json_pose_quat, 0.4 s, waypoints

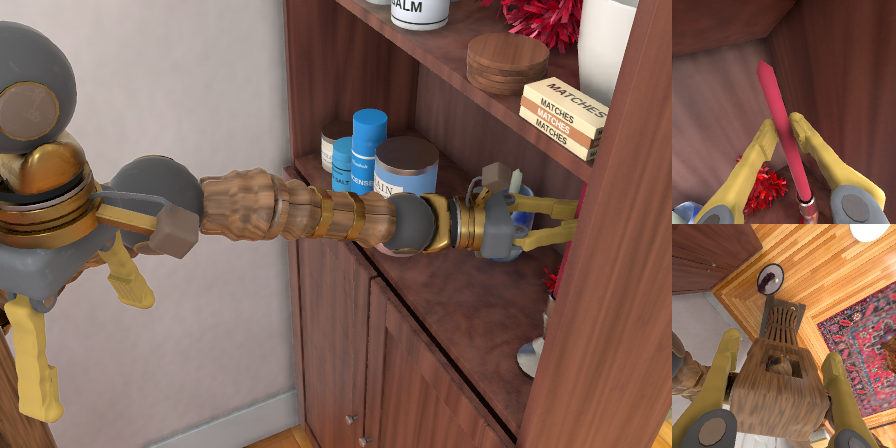R 361 61 1315, 0 0 -100, 0 -100 0, 100. L 699 506 1199, 93 37 1, 37 -93 0, 14. Camera 651 -195 1697, -28 74 -62, 94 35 0
{"right": {"position": [0.361, 0.061, 1.315], "rotation": [0.001, 1.000, 0.000, 0.000], "gripper": 0.100}, "left": {"position": [0.699, 0.506, 1.199], "rotation": [0.134, -0.691, -0.133, -0.698], "gripper": 0.014}}

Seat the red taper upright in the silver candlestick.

{"right": {"rotation": [0.000, 1.000, 0.000, 0.000]}, "left": {"position": [0.699, 0.507, 1.198], "gripper": 0.000}}
